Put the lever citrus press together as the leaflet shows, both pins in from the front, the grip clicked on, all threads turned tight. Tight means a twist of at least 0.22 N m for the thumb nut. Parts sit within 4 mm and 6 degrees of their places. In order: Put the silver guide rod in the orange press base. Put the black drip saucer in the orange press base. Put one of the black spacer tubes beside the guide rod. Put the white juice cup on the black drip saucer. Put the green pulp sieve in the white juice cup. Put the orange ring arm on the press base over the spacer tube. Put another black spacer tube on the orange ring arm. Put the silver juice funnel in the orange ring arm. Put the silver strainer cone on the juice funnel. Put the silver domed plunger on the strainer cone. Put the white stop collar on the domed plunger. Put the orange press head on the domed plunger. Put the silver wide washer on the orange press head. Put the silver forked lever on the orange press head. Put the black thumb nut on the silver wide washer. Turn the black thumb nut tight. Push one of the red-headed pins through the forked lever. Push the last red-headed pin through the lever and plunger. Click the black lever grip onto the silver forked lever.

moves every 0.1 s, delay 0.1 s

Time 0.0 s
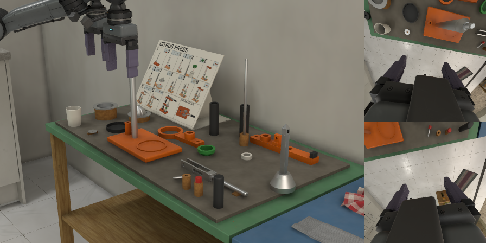C519 R458581590500600500562500421094e443461537 L430589675500600500562500421094e345562681

hold
B501495500
B505484499
B509469499
B513456499
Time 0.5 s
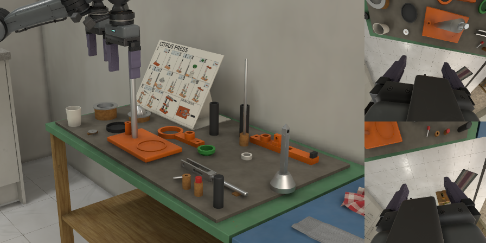C519 R462582587500600500562500421094e445461535 L433589672500600500562500421094e347562679

B515450498
B516449498
B514453499
B511463499
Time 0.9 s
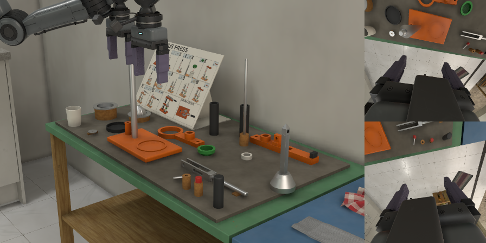C519 R481581573500600500561500421094e463461522 L453589658500600500561500421094e366562666

B507476499
B504491499
B509500500
B522502500
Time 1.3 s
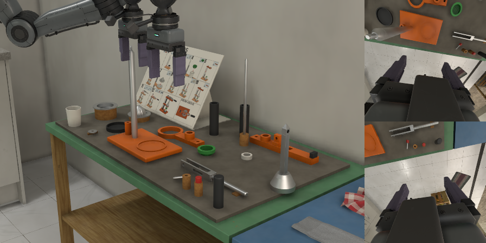C519 R489581567500600500561500421094e472461515 L461589652500600500561500421094e376562659

B537501500
B548500499
B555499499
B557499499
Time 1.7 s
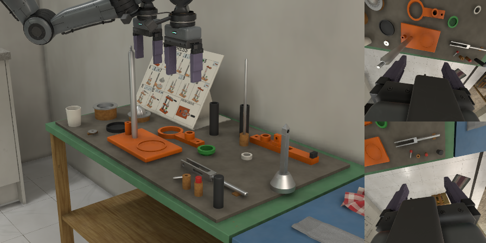C519 R502581578500600500561500421094e483461524 L474589664500600500561500421094e387562669

B554499499
B547500499
B536500499
B523500500
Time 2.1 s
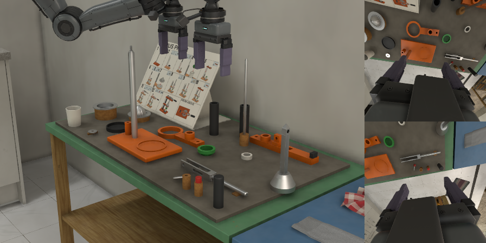C519 R520581592500600500561500421094e502461538 L493589677500600500561500420094e406562683

hold
hold
hold
hold
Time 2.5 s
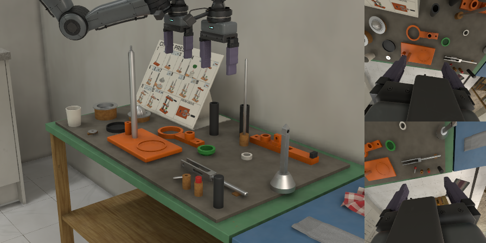C519 R523581594500600500561500421094e507461542 L495589679500600500561500420094e411562686

hold
hold
R500500500501500499460 L500500501
R502499502506499497460 L499499506502500498500
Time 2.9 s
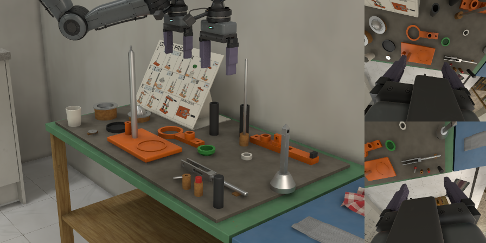C519 R523581594500600500561500421094e507461541 L495589679500600500561500420094e411562686

R504498504511498494460 L498499513505499497500
R505499506515498491500e478512464 L496499520508499495500
R506499509517498490460e476505469 L496498525509499493500
R507498510518498491464e477499475 L495498528510499493500
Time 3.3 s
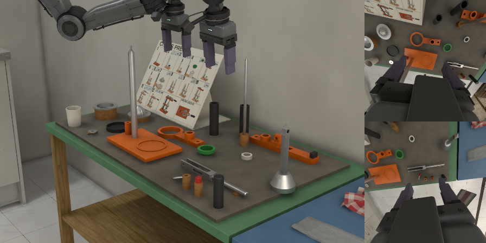C519 R525581596510598518563508423061e500466530 L494588686506599509562503421094e408563691

R509499513522497491500e481496483 L492497539515499490500
R514500516527497489500 L488495554521499485500
R518503519529496490500 L482495560523500483500
R521506523529495493500 L478495559522502482500
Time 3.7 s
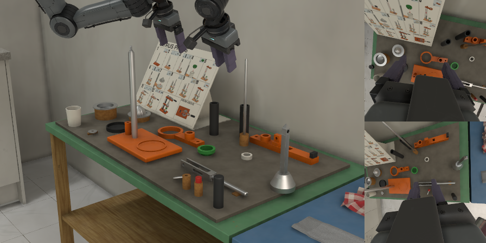C519 R530580602522582552569524432032e492466521 L490586706524591534564512424094e398564709

R526511530527491497500 L472498551519505482500
R530516536523487500500 L464502543515508482500
R529518539515484502500 L458507529506509486500
R527517539508482503500 L455509516498510491500
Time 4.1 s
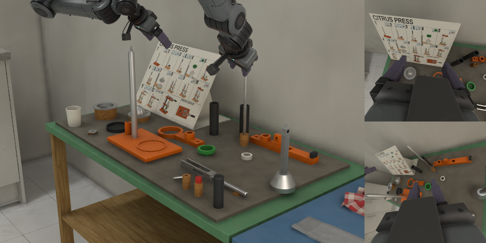C519 R542586616513557581579543457032e494489518 L476586727550569552561514422094e375551740

R523512535502483502500 L459510505495509495500e425498494
R515506531497485500500 L466508502494508499500e439497489
R511502528495486497500 L474505503493507502500e453502483
R510502524494487497500e520521539 L473507502493506504500e464503482
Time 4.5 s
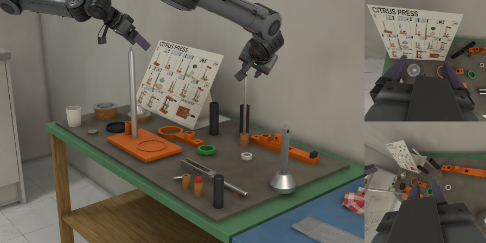C519 R551590633490556582587544481032e502520533 L458590729560571537549503413094e339548738

R508501524493487496500e520517543 L471508502493506504500e473495492
R505497528491486493500 L469507507493506507500e483481510
R504492530489485490500 L467505511493507509500e490471520
R504488530488485488500 L466504514493507511500
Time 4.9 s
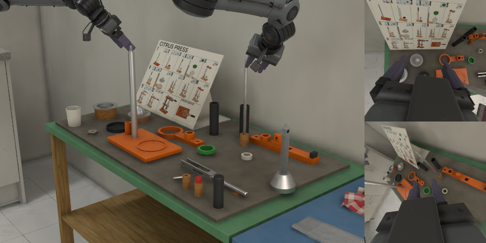C519 R554589643480565573593536493032e508524547 L446592731557578525542498409094e331544738

R501482532487486483500 L461505521493507513500
R498474535486487478500 L457503530494507515500
R495481534488490480500 L462500531497505515500
R495495529492494486500 L473498526499503511500
